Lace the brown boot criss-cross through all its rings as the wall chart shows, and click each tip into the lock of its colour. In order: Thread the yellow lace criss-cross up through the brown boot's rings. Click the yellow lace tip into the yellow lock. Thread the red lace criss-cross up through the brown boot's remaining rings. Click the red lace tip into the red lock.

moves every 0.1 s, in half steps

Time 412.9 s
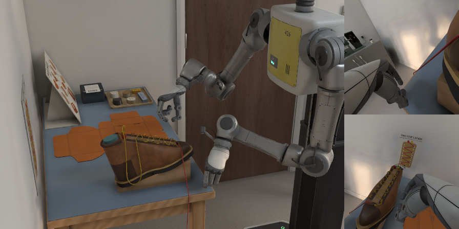C525 R492687636500591458405487472004t517536622i519565624m507547580r489544571e552689732 L524731591476597502520503598004t517464622i519434624m507453580r489457571e623703588

L504488484502514506500
L505480474504522510500e527498447
L507474468508526512500e532494419
L509472464510530514500e538488409
L507470462510532516500e544482411
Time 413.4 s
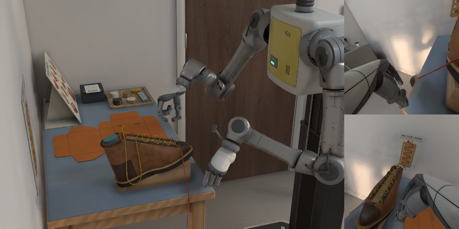C525 R492687636500591458405487472004t517536622i519565624m507547580r489544571e552689732 L525725584468594514541500591004t517464622i519434624m507453580r489457571e630702572

L503470466510534516500
R502498500 L499472470510534516500
L495476476512534514500
L489478480512534514500
L484480486514534514500e512464424
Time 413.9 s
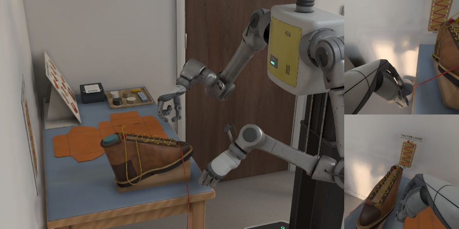C525 R492687636500591458405487472004t517536622i519565624m507547580r489544571e552689732 L523719578465587534567498574004t517464622i519434624m507453580r489457571e639695552

L480482493514532514500e504462426
L474486499516532514500
L470490505516534514500
L468490507516534512500
L466490507518532512500
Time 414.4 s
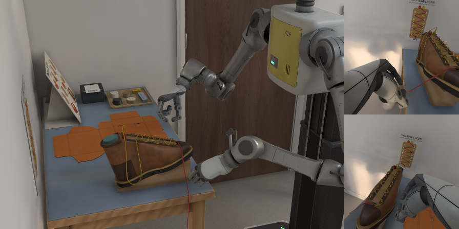C525 R492687636500591458405487472004t517536622i519565624m507547580r489544571e552689732 L517716580469578554585498552004t517464622i519434624m507453580r489457571e636686534

L464490507518532512500
L466492509516532512500
L468500517514526510500
L473512525510520508500
L481520529506510504500
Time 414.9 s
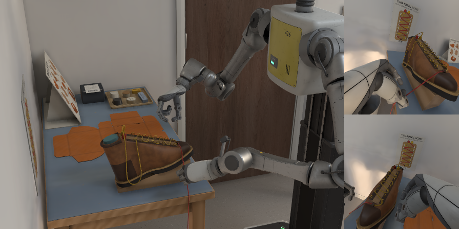C525 R492687636500591458405487472004t517536622i519565624m507547580r489544571e552689732 L508716585479567571596500528004t517464622i519434624m507453580r489457571e625677523

L491520524
L498512516500500500500
hold
L500500502
hold
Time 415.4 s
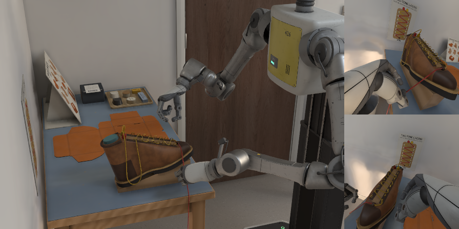C525 R492687636500591458405487472004t517536622i519565624m507547580r489544571e552689732 L507718588479567572596500528004t517464622i519434624m507453580r489457571e624679525

hold
hold
hold
L500508512
L497518522
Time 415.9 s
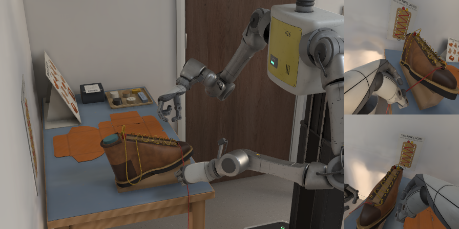C525 R492687636500591458405487472004t517536622i519565624m507547580r489544571e552689732 L507720589479567572596500528004t517464622i519434624m507453580r489457571e623680526

L495524528
L493524528
L495522526
L497518522
L500510514
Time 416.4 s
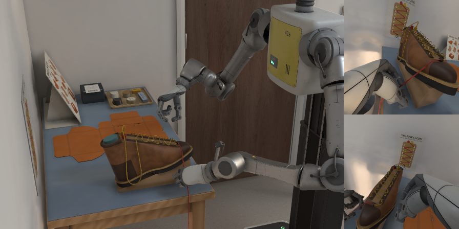C525 R492687636500591458405487472004t517536622i519565624m507547580r489544571e552689732 L505726595479567572596500528004t517464622i519434624m507453580r489457571e622685533

hold
hold
hold
Lt500497500i500504500
Lt501496500i501505500
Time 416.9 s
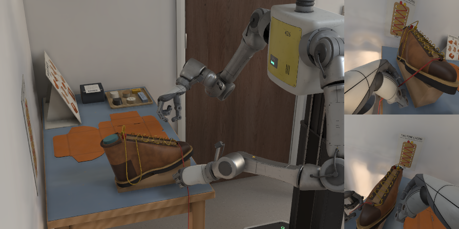C525 R492687636500591458405487472004t517536622i519565624m507547580r489544571e552689732 L505726595479567571596500528004t517464622i519435624m507453580r489457571e622686533

Lt501496500i501505500
Lt501495500i501506500
Lt501496500i500505499
Lt501496500i500505499
Lt500499500i500501499
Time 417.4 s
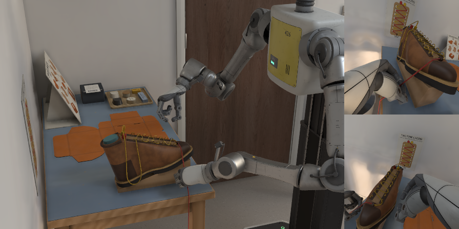C525 R492687636500591458405487472004t517536622i519565624m507547580r489544571e552689732 L505726595479567571596500528000t518457622i520443624m507453580r489457571e622686533

Lt500497499i500504498m500500499r500500499
Lt500493497i501507496m500500496r500500497
Lt501490496i502510495r500500497
Lt500496499i501504499m500500497r500500497
R500498504 L502496498498500500500t500499500i500501500m500500497r500500497
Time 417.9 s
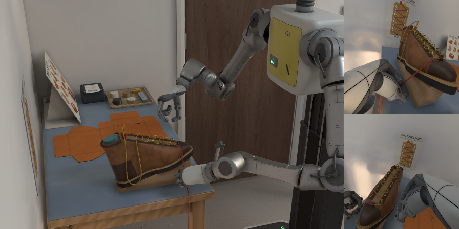C525 R492687636500591458405487472004t517536622i519565624m507547580r489544571e552689732 L505726595479567571596500528000t519456622i520444624m507453576r489457568e622686533

R497500520500498498500 L502486490494500498500m500500497r500500497
R493502538502496496500 L504472482490500496500m500500497r500499498
R486506562502492496500 L505464476486500496500t501496499i501504498m500500499
R480506583502490494500 L507460476484500496500t502493497i502508496m500500499r500499499e487470462
R479508597502490492500 L507460476484500494500t501490496i502510495m500499497r500499498e485468460
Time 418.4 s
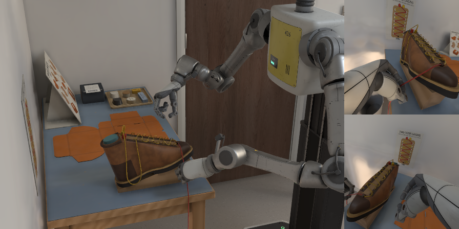C525 R489689650507591460406492466004t517536622i519565624m507547580r489544571e553684744 L506718589481575563596501528000t519456622i521445623m507453573r489455565e621681528

R477508603502490492500 L507460474484500494500t501490496m500500497r500499497
R475508603504490492500 L507460474484502494500t501491496m500500497
R475508603504488492500 L507460474486502496500t501491497m500499498r500499498
R473510603504488492500 L505462474486500496500t501491497m500499498r500499498
R475510605502490492500 L505462472486500494500t501491497
